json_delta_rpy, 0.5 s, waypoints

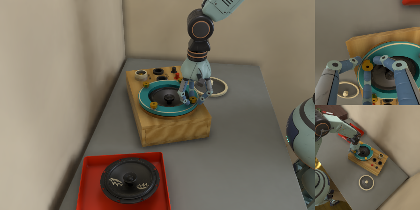R 437 95 135, 0 0 -100, 99 -16 1, 30, tips 0 -23 147, 20 11 146, -20 11 146. Base. Camera 318 918 688, 23 -78 -58, -96 -28 1

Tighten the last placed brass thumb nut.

{"arm": {"position": {"x": 0.0, "y": -0.1, "z": -0.1}, "rotation": {"roll": 0.1, "pitch": 0.3, "yaw": 68.2}, "thumb": {"thumb_x": 0.0, "thumb_y": 0.5, "thumb_z": 0.0}, "index": {"index_x": -0.2, "index_y": 0.1, "index_z": -0.1}, "middle": {"middle_x": -0.1, "middle_y": -0.3, "middle_z": 0.0}}, "base": {"forward": 0.0, "left": -0.1, "turn_left": 0.0}}
